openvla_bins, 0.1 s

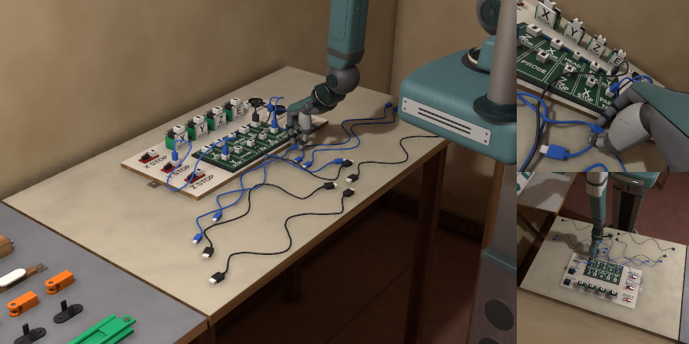R 95 -72 1864, -9 89 44, -56 -41 72, 6, tips 15 32 124, 15 62 125, 7 43 75. Base. Camera 867, -1 -87 -49

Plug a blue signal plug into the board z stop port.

128 129 129 128 128 128 16 128 128 128 128 128 128 128 128 128 128 128 128
